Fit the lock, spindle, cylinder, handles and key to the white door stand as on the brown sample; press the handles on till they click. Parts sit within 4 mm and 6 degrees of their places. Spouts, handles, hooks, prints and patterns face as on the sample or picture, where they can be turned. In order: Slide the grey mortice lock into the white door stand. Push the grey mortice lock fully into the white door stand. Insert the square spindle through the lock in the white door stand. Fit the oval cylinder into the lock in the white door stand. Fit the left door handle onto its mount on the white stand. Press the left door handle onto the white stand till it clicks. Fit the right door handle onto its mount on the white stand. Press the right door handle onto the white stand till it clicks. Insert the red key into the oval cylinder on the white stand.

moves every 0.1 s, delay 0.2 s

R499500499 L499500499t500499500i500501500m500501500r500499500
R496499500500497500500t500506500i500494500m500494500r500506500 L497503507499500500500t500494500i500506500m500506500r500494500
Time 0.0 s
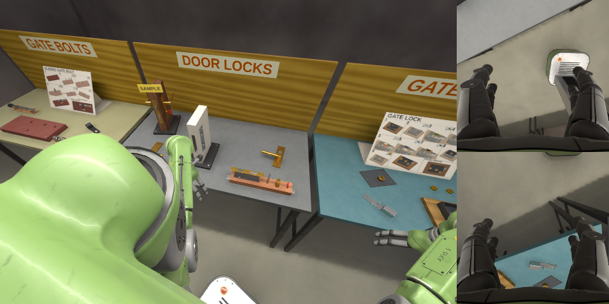C549 R650669285500600500422500563126t518426647i518574647m482574647r482426647e590622240 L460669351500600500578500438126t518574647i518426647m482426647r482574647e470621276 E539548

R492497502500491500500t500512500i500489500m500489500r500511500 L493508520497500500500t500488500i500512500m500512500r500488500
R487495504500486500500t500511500i500489500m500489500r500511500 L487514532495499499500t500489500i500511500m500511500r500488500
R484494506500483500500t500509499i500490499m500490499r500510499 L482519538494498499500t500491500i500511500m500511500r500489500
R482494506500482500500t500506500i500489500m500489500r500511500 L475522531494495500500t500494500i500511500m500511500r500489500
R482495506500481500500t500505500i500489500m500489500r500511500 L468525516496492500500t500495500i500511500m500511500r500489500
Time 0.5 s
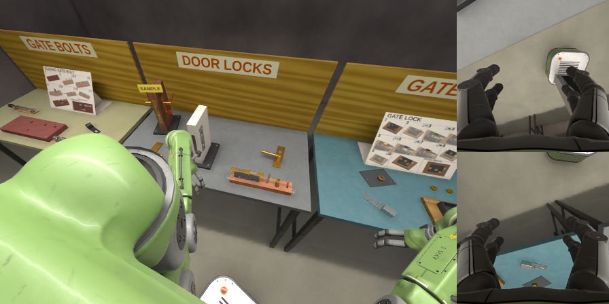C549 R646667287500600500414500550108t518438647i518562647m482562647r482438647e588622240 L456673360501600494579496438107t518562647i518438647m482438647r482561647e468621286 E539548

R484496505500481501500t500505500i500488500m500488500r500512500 L463527501497489499500t500495500i500511500m500511500r500489500
R484496505500481501500t500507500i500489500m500489500r500511500 L462528490499488499500t500493500i500511500m500511500r500489500
R484496506500481500500t500508500i500489500m500489500r500511500 L468526488500489500500t500492500i500511500m500511500r500489500
R484497507500481500500t500508500i500488500m500488500r500512500 L476523490501491500500t500492500i500512500m500512500r500488500
R485497508500482501500t500509500i500488500m500488500r500512500 L485515495501495501500t500491500i500512500m500512500r500488500
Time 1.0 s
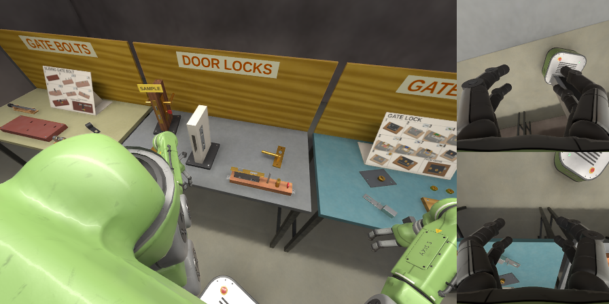C549 R637665290500600500402500518081t518448647i518545647m482545647r482455647e583622240 L439687364504599487588490453081t518552647i518455647m482455647r482545647e461622300 E539548

R485497507500482501500t500509500i500490500m500490500r500510500 L494507498t500491500i500511500m500511500r500489500
R485497507500481500500t500509500i500495500m500495500r500505500 L499501499t500492500i500505500m500505500r500495500
R485498507500481500500t500511500i500496500m500496500r500504500 L500500498500500500500t500489500i500504500m500504500r500496500
R485497507500481500500t500505499i500491498m500491498r500509498 Lt500495499i500509498m500509498r500491498
R484496506500481501500t500520495i500468489m500468489r500532489 Lt500479495i500531489m500531489r500469489
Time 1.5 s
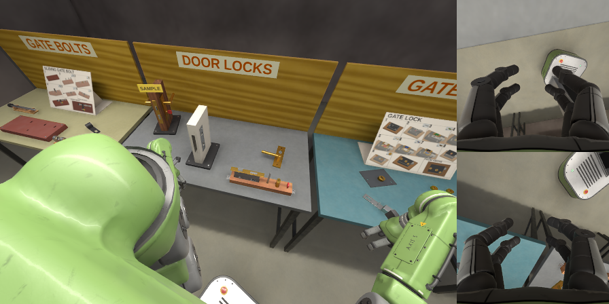C549 R629663294500600500401500483053t518462647i518531647m482531647r482469647e579621240 L434692362504599488590491458053t518538647i518469647m482469647r482531647e459624299 E539548

R484496506501481501500t500504500i500501500m500501500r500499500 Lt500496500i500499500m500499500r500501500
R484496505501482500500 Lt500500501
R484495505500481500500
R483494504500481500500
R483493503500481500500
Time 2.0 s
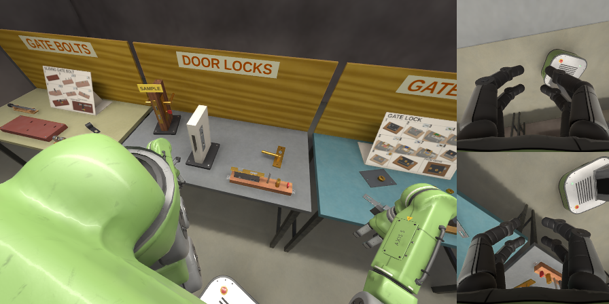C549 R621661298500600500413500451037t518472646i518525646m482525646r482475646e575620241 L434692362505599488591491459037t518528646i518475646m482475646r482525646e459624299 E539548

R482494502500482500500
R484494502500484500500
R487494501500487501500
R492496500500491501500
hold
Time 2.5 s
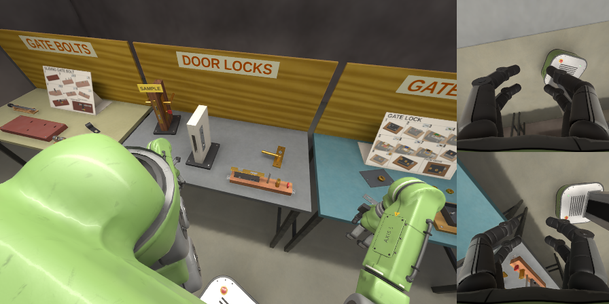C549 R613658300500600500433500425042t518471647i518529646m482529646r482471646e570618240 L434692362505599488591491459042t518529647i518471647m482471647r482529647e459624299 E539548

hold
hold
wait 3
R500500498
hold
hold
